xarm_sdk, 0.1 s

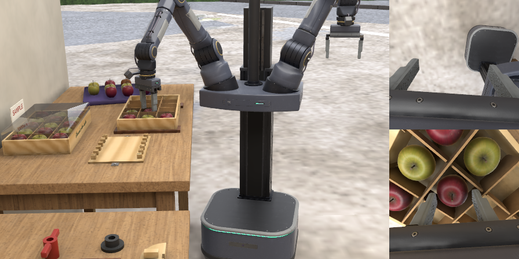R 499 -341 69, 0 0 -100, -50 -86 0, 56. L 253 400 251, 0 0 -100, 0 -100 0, 110. Base. Camera 2260 348 578, -91 -26 -31, -27 96 -3
right.set_servo_cartesian([498.9, -341.0, 68.8, 179.9, -0.1, -30.2])
right.set_gripper_position(431)
left.set_servo_cartesian([253.0, 400.3, 250.9, -179.9, 0.1, 0.0])
left.set_gripper_position(850)
base.move(0.0, 0.0, 0.0)

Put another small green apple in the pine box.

right.set_servo_cartesian([471.2, -357.4, 96.2, 179.9, -0.1, -32.7])
right.set_gripper_position(436)
left.set_servo_cartesian([252.9, 400.2, 251.0, -179.9, 0.1, 0.0])
